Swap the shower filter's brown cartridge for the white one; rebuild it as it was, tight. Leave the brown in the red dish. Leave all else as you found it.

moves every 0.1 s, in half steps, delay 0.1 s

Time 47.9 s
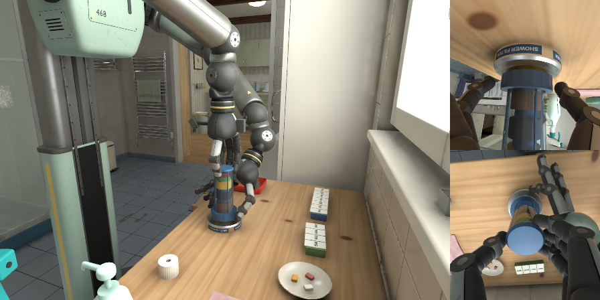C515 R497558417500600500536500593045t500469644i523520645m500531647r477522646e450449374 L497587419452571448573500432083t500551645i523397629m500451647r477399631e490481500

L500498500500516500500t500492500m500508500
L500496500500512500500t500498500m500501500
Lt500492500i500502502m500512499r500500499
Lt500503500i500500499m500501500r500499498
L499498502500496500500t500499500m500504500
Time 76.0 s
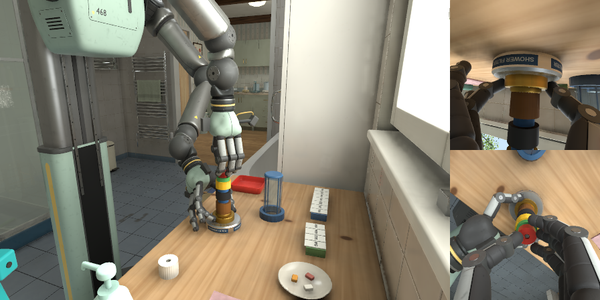C515 R497557418500600501544500410017t500488641i523514646m500523648r477514646e455435380 L495589418553563443573500568052t500537644i523422644m500467646r477422645e478502523

R497504497498586501500t500481503i500512501m500507499r500511501
R498504499500600500500t500479504m500503499
R496504501500606500500t500480504m500500499r500506501
R498500501500610500500t500494501
R498498501500608500500t500502500r500502500
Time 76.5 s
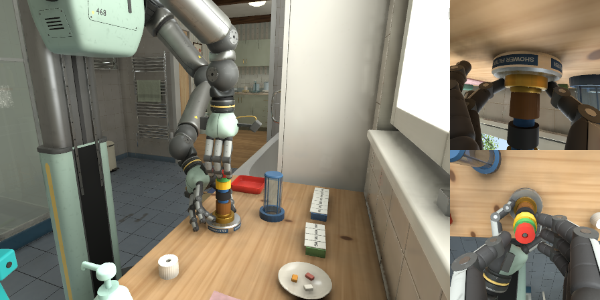C515 R497558417500600501474501403040t500471644i523525646m500529647r477525646e452442376 L495589418553563443573500568052t500537644i523422644m500467646r477422645e478502523

R498500501498610501500i500501500m500499500
R498500501498610501500
R499500502500610500500
R501498502500608500500e495522497
R500498500500610500500t500501500
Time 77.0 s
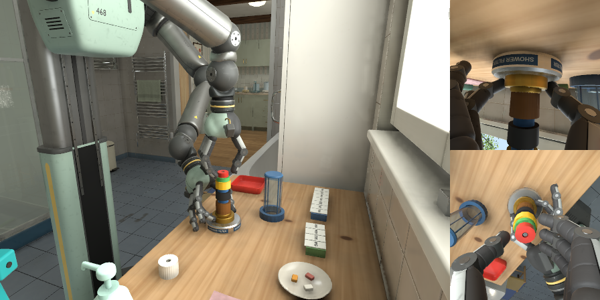C515 R497558417500600500402500482039t500470645i523527647m500527646r477527647e449451373 L495589418553563443573500568052t500537644i523422644m500467646r477422645e478502523

R500498500500608500500
R498500501500610500500
R498500501500612500500
R498498501500610500500e499512502
R498498501500608500500e501502502
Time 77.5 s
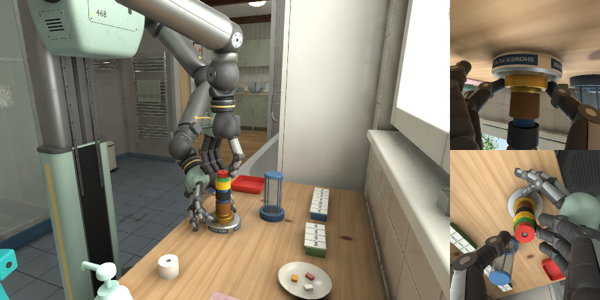C515 R497558417500600500435500576039t500471645i523527647m500527646r477527647e447458372 L495589418553563443573500568052t500537644i523422644m500467646r477422645e479503523

R498498501500610500500e503498503
R496500501500610500500e503500503
R498498501500610500500e503498503
R498498501500610500500e501502502
R498498501500610500500e503500503
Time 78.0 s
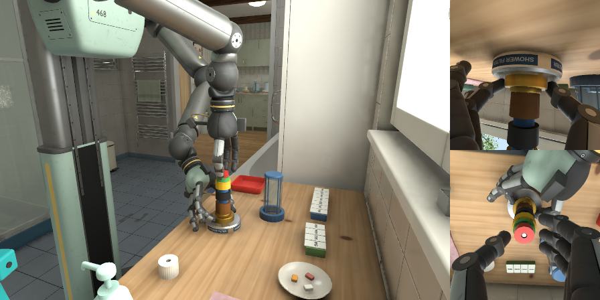C515 R497558417500600500531500595039t500471645i523527647m500527646r477527647e447458372 L495589418553563443573500568052t500537644i523422644m500467646r477422645e479502523

R496500501500608500500e501502502
R499498502500608500500e501500502
R496500501500610500500e501502502
R496500501500606500500e501504502
R499498502502594499500e502498501
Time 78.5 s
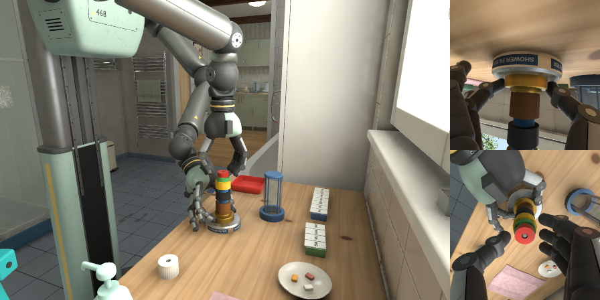C515 R497558417500600500598500522039t500471645i523527647m500527646r477527647e447458372 L494589418553563443573500568052t500537644i523422644m500467646r477422645e478502523

R499498502500574500500
R498498501500552500500
R498500501500528500500
hold
hold
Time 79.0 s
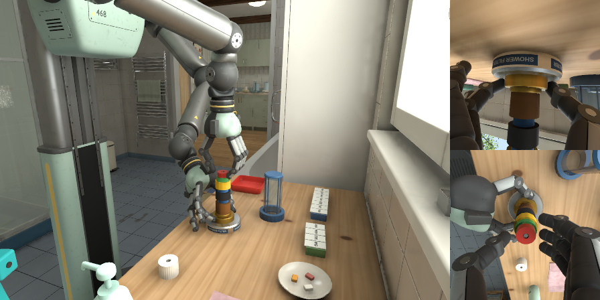C515 R496558417500600500593500463039t500471645i523527647m500527646r477527647e446459372 L494589418553563443573500568052t500537644i523422644m500467646r477422645e479503523

R499498502
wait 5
R498500501t500504500i500497500m500497500r500497500
R498502501t500507500i500495500m500494500r500493500
Rt500505500m500490500
R498500501t500505500i500495500m500496500
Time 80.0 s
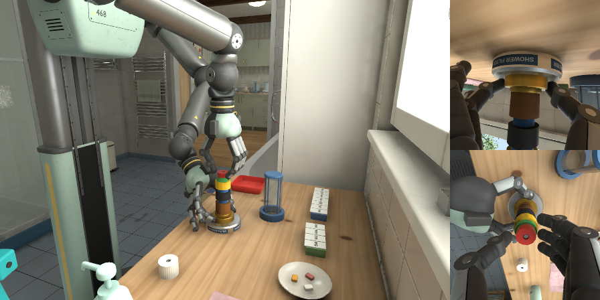C515 R496558417500600500593500462032t500475645i523524647m500524646r477524647e446459372 L494589418553563443573500568052t500537644i523422644m500467646r477422645e479503523

Rt500505500i500495500m500501500r500495500
R498500501500496500500t500505500i500495500r500496500
R498500501500482500500t500503499i500499500m500497500r500499500
R498498501500462500500t500512495i500496498m500491498r500495498
R498498501499436498500t500517493i500493497m500488497r500493497e506480500
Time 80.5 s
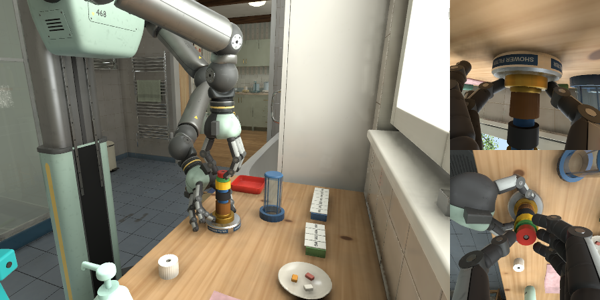C515 R496558417500600500596500471026t500479645i523518647m500523647r477518647e446459372 L494589418553563443573500568052t500537644i523422644m500467646r477422645e479503523

R499498498499414498500t500512495i500496498m500491497r500495498
R501496498500402500500t500513495i500496499m500488497r500495499
R501496498500392500500t500514494i500497499m500486496
R502496499500390500500t500516493i500496499m500485496r500496499e513468509
R502496501500388500500t500517493i500496499
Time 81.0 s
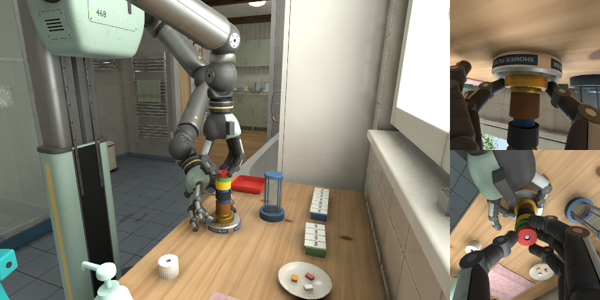C515 R496559417500600500589500545023t500482644i523513644m500523647r477511644e448454372 L495589418553563443573500568052t500537644i523422644m500467646r477422645e479503523

R502496501500390500500t500518492i500496499m500483495r500496498
R503496503499388498500t500516494i500498500r500498500e514468512
R505496503499390498500t500514494i500500501m500484495
R504496505500390500500t500513495i500502501m500485496r500501501
R504496505500388500500t500511496i500503501m500487497r500502501e516470520
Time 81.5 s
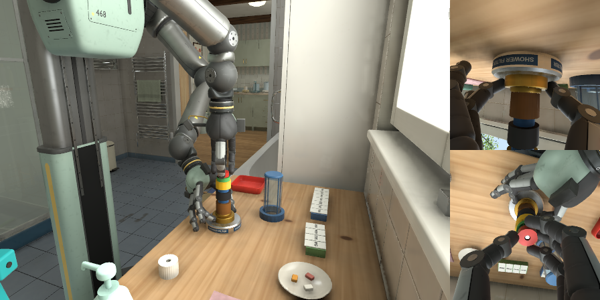C515 R496558416500600500507500600022t500483644i523509643m500523647r477508644e451445374 L495589418553563443573500568052t500537644i523422644m500467646r477422645e479503523

R502498508500390500500t500509497i500503501m500488497r500503501
R502496508500388500500t500507498i500503501m500489497r500503501
R500496508500390500500t500507498i500503501r500503501e509484516 Le496502499
R500498506499390498500t500506498r500503501e505494509
R498498507500390500500e507496508
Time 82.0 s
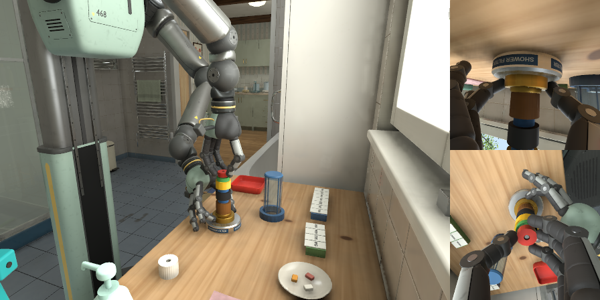C515 R497558416500600500412500548023t500481645i523513645m500523647r477511645e454438378 L495589418553563443573500568052t500537644i523422644m500467646r477422645e479503523

R498498507500390500500t500506498e504500507
R498498507500390500500i500501500m500491498e502506501
R496498507500390500500t500508498m500490498e503502503
R495498506500390500500e503502503
R495498506500388500500e500506500
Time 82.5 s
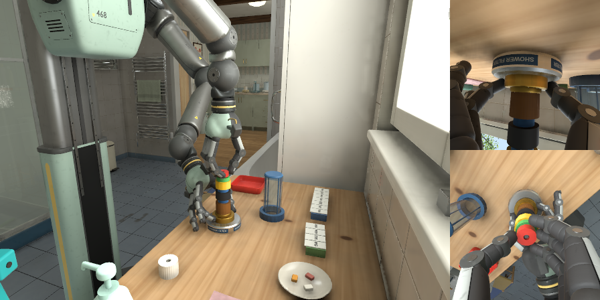C515 R497558417500600500414500449024t500481645i523514645m500522647r477513645e454438379 L495589418553563443573500568052t500537644i523422644m500467646r477422645e479503524

R495498504500390500500
R493498504500390500500t500506498m500491497e502500501
R495500504501390502500t500505498i500501500r500501500e499510496 Le498500499
R494500502501394502500t500504499i500502501m500492498e499506498 Le498502501
R494498500500406500500t500503499r500502501
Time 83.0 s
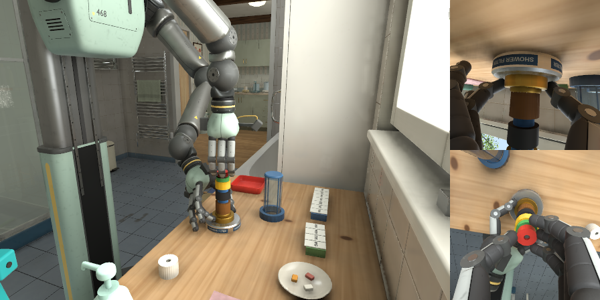C515 R497558417500600500499500400024t500481645i523515645m500522647r477513645e454438379 L494589418553563443573500568052t500537644i523422644m500467646r477422645e478503523

R496498499500424500500t500504498r500501500
R496500501500448500500t500505498m500491497
R496500501500472500500m500492498
Rt500506498i500499499m500491497
Rt500508497i500498499m500490497r500499499 Li500500501m500546480
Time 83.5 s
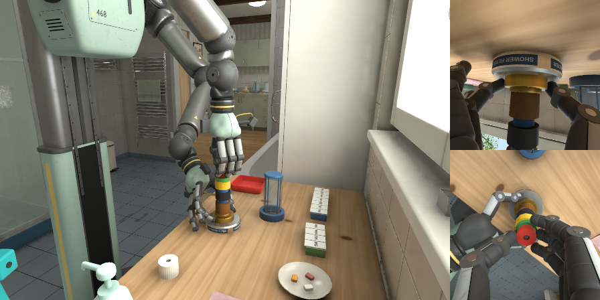C515 R497558417500600500549500413024t500480645i523516646m500522647r477514646e455435381 L494589418553563443573500568052t500537644i523422644m500467646r477422645e478503523

Rt500509497r500498500
Rt500507498m500492498
R498496499t500502499i500500501m500497499r500500501
Rt500499500i500501500m500501500r500502500
Rt500499500i500502500
R498496499500504500500t500499500i500502500m500501500r500503500
R499498498500518500500t500499500i500503500m500501500
R499498496500538500500t500497500i500504500m500503500r500504500
